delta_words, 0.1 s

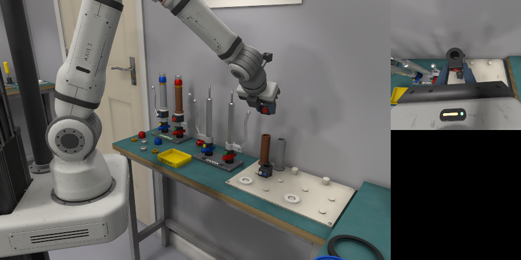R 219 253 870, 41 70 58, 81 1 -59, 33. Camera 499, 0 35 94, 100 0 0

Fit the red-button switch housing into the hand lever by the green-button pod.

R left 41 up 40 away 30 tipaway 1 cw 2 close 10
